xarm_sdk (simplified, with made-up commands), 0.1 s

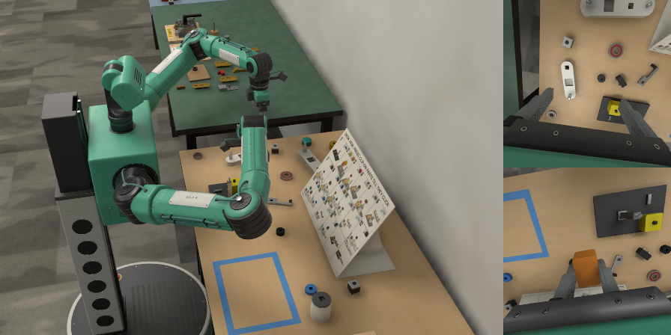R 444 -159 188, 1 0 -100, -3 100 0, 35. L 533 157 229, 0 0 -100, 0 -100 0, 110. Base. Camera 131 -1579 1325, 17 78 -60, 98 -22 -1
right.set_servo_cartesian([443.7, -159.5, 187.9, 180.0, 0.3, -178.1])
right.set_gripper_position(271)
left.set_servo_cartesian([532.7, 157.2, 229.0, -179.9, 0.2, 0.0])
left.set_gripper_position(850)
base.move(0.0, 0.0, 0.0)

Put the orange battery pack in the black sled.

right.set_servo_cartesian([419.7, -110.8, 204.0, 179.6, 0.1, -178.7])
right.set_gripper_position(0)
left.set_servo_cartesian([532.5, 157.6, 228.7, -180.0, 0.1, 0.0])
